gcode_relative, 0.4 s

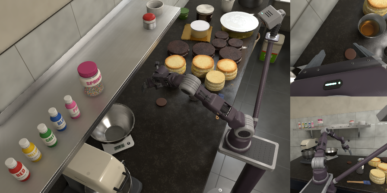R 649 -152 1006, 39 -29 -88, -68 -73 -6, 110. Camera 174 739 2071, 34 -57 -75, -89 -45 -6

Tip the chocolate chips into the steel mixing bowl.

G91 G1 X-74.6 Y-55.9 Z-4.2 A-12.2 B-8.9 C-6.8 S110.0
